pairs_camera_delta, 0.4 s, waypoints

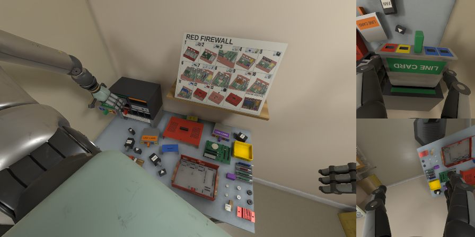R 410 175 277, 0 65 76, -83 -43 36, 126, tips 0 -75 145, 23 74 147, 0 74 147, -23 74 147. L -401 -86 782, 9 43 90, -95 -24 20, 113, tips 0 65 146, 23 -65 147, 0 -65 147, -23 -65 147. Base. Camera 1654, 0 -64 -76

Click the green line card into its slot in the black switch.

R: position x=+0 y=+0 z=+0 | L: position x=+7 y=-17 z=+13 rotation rx=+0.1 ry=+0.0 rz=+0.0 grip=-15 thumb thumb_x=+0 thumb_y=-36 thumb_z=+1 index index_x=+0 index_y=+21 index_z=+3 middle middle_x=+0 middle_y=+21 middle_z=+3 ring ring_x=+0 ring_y=+21 ring_z=+3 | base forward=+0 left=+0 turn_left=+0.0
